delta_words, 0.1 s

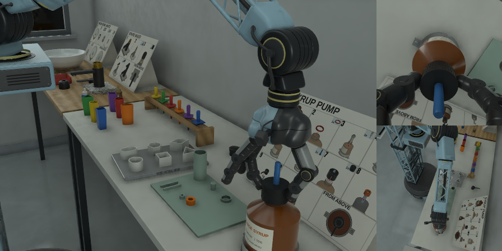R 181 402 715, 0 100 1, -80 -1 60, 48, tips 0 -37 176, 30 98 175, 0 34 178, -30 98 175. Camera 576, 0 36 93, 100 0 0

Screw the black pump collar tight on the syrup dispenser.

R up 2 away 1 cw 8 close 14t500504499i500500500m500494499r500500500
